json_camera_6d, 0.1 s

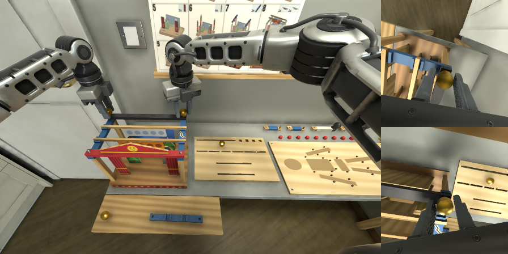R -27 -53 527, 0 68 73, 93 -27 26, 32. L -297 -55 531, 0 68 73, -5 -73 68, 32. Base. Head -7 47. Camera 593, 0 -68 -73
{"right": {"position": [-0.027, -0.053, 0.527], "rotation": [-0.378, -0.680, 0.629, 0.926, -0.275, 0.259], "gripper": 0.032}, "left": {"position": [-0.297, -0.055, 0.531], "rotation": [-0.999, 0.038, -0.035, -0.052, -0.729, 0.682], "gripper": 0.032}, "base": [0.000, 0.000, 0.000], "head": [-0.121, 0.821]}

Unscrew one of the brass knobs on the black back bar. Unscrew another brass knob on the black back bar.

{"right": {"position": [-0.026, -0.053, 0.527], "rotation": [0.080, -0.732, 0.677, 0.997, 0.060, -0.053], "gripper": 0.041}, "left": {"position": [-0.297, -0.055, 0.531], "rotation": [-0.917, -0.293, 0.272, 0.399, -0.673, 0.623], "gripper": 0.041}, "base": [0.000, 0.000, 0.000], "head": [-0.122, 0.821]}
